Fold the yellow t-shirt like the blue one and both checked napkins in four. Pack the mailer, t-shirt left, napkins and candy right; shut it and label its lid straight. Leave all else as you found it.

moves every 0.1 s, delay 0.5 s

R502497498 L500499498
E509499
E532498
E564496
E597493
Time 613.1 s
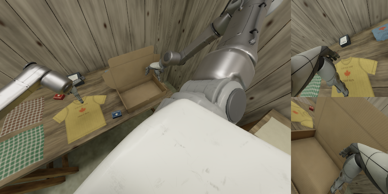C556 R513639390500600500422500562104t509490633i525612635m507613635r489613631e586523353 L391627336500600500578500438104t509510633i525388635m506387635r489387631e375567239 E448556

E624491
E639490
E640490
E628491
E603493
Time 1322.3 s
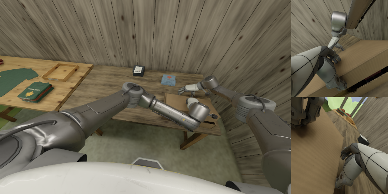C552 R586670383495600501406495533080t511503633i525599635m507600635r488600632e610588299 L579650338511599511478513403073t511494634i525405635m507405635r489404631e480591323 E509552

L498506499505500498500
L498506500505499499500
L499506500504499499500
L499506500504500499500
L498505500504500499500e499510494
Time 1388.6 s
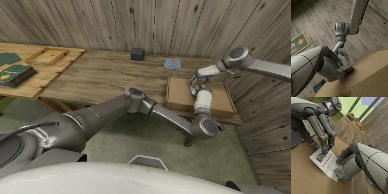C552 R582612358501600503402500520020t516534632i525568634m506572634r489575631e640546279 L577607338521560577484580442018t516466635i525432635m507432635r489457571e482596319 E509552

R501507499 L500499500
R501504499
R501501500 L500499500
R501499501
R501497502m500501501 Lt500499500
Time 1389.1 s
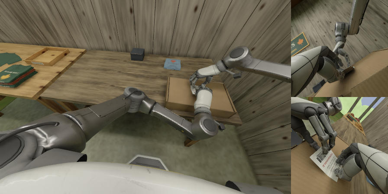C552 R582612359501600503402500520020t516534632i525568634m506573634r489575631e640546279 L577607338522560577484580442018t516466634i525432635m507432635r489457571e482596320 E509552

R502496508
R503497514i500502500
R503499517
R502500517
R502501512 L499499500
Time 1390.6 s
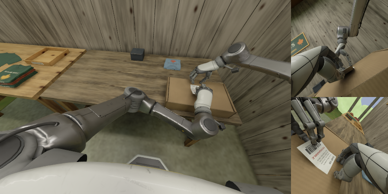C552 R585612369501600503402500520031t515527634i525574635m506574635r489575631e635548286 L577606339522560577484580442018t516466634i525432635m507432635r489457571e482596320 E509552

Rt499498500m500501500
Rt499494501i500502501m500502501
R500503499i500503501 Lt500500501
R499499499500500500500t499495501
hold
hold
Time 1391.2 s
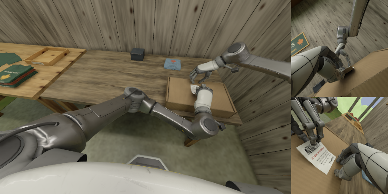C552 R585612369500600503402500520024t516533633i525573635m507573635r489575631e635548286 L577606339522560577484580442018t516466634i525432635m507432635r489457571e482596320 E509552

hold
Lt500501499
hold
hold
hold
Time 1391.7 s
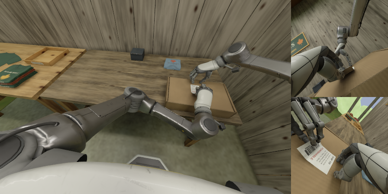C552 R584611368500600502402499520031t515527634i525575636m507575635r489575631e635548285 L577606338521560577484580442018t516467635i525432635m507432635r489457571e481596319 E509552

Ri499501499 L500499499
L501499499
L502499498t500499500
Ri501500500 L502499498
Ri501499501
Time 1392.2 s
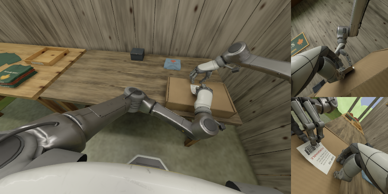C552 R584611368500600503402500520032t515526634i525575636m507575635r489575631e635548285 L577606338522560577484580442019t516467634i525432635m507432635r489457571e481596319 E509552

Rt500501500 L501499499t500498500
hold
hold
Rt500502500 Lt500501500
Lt500501500
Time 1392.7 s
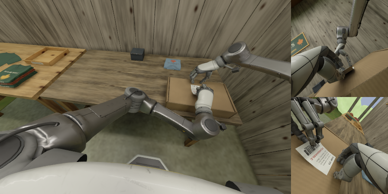C552 R585611368500600503402500520034t514525634i524575635m507575635r489575631e635548285 L578606338521560577484580442019t516468634i525432635m507432635r489457571e482596319 E509552

hold
hold
L498499499
Ri499499499
Rt500502499
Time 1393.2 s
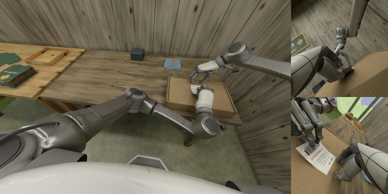C552 R585611368500600503402500520033t514526634i525575636m507575635r489575631e635548285 L578606338522560577484580442018t516466634i525432635m507432635r489457571e483596319 E509552

hold
hold
Rt500502500i501501501
R499502499t500501500
R499503499
R499504499
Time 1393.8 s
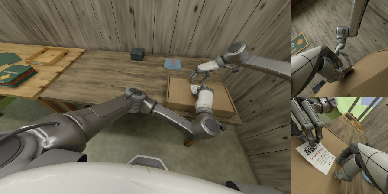C552 R585612368500600503402500520032t515526634i524574635m507575635r489575631e635548285 L578606338522560577484580442018t516467634i525432635m507432635r489457571e482596319 E509552

hold
hold
R499505499
Rt500500501i500502500
hold
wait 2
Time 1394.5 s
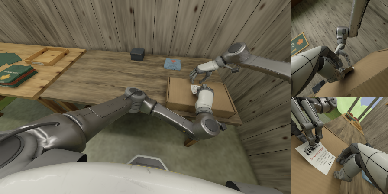C552 R585612369500600503402499520031t515527634i525574635m507575635r489575631e635548286 L578606338522560577484580442018t516467634i525432635m507432635r489457571e483596319 E509552

Rt500499500
L500499500
R499504499 L501499500
Rt500499500 L502499499
Le503496501
L500499499
Rt500498501 Le502495502
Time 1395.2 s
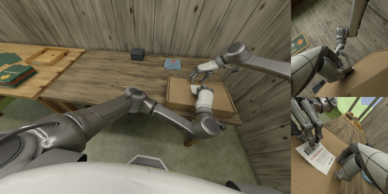C552 R585612369501600503402500520031t515528634i525575635m507575635r489575631e635548286 L578606338522560577484580442018t516467634i525432635m507432635r489457571e483596319 E509552

Ri501501501m500501500
hold
hold
hold
L499500497
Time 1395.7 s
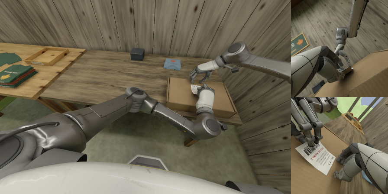C552 R585612369500600503402500520031t515527634i525575635m507574635r489575631e635548286 L579606338522560577484580442018t516467634i525432635m507432635r489457571e483595319 E509552

Rt500498500 L499499495
L498499494
Ri500501500 L498499494
L498499494
Ri500502500 L498499494
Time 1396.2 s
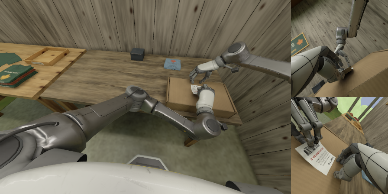C552 R584612369500600503402500520032t515527634i525574636m507575635r489575631e635548286 L579606338521560577484580442018t516467634i525432635m507432635r489457571e484594320 E509552

L498499494
L498500494
L498500494
Ri499501500 L498499495
L498499496
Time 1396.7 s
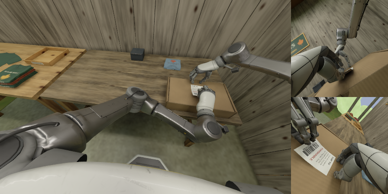C552 R584612369500600503402500520032t515527634i525575636m507575635r489575631e635548286 L579606335522560577484580442018t516467634i525432635m507432635r489457571e484595319 E509552

hold
hold
hold
R500502499i500501500 L499495498t500503500i500497500m500497500
R500501499 L498491496499499500500t500502500i500498500
